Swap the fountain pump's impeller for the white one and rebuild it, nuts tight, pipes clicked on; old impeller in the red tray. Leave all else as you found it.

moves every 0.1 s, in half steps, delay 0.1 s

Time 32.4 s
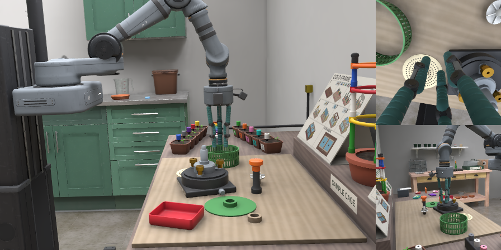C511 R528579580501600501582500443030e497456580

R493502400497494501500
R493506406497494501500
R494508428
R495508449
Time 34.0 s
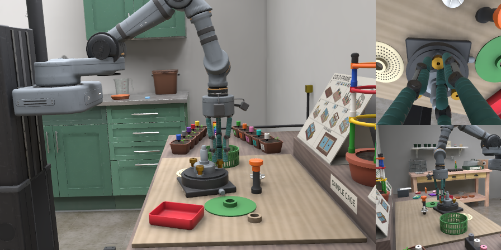C511 R526585555500600500585500447024e500458559

R500502500500500500490
hold
hold
R500502500500480500500
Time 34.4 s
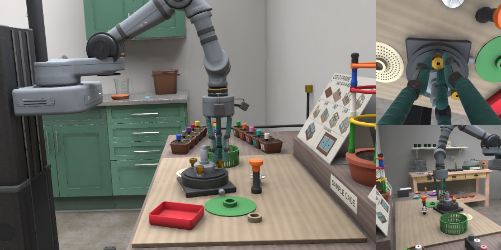C511 R526585555500600500585500447023e500458559

R500500500500456500500
R500500500500430500500
R500500500500408500500
R500500500500398500500
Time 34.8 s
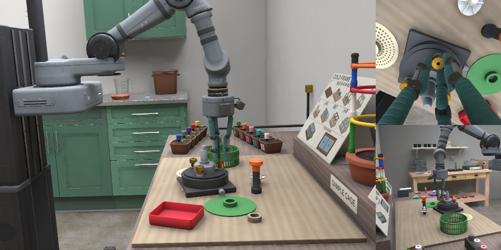C511 R526585555500600500599500484023e500458558

R500500500500398500500
R500500500500398500500
R500500500500398500500
R500500500500396500500
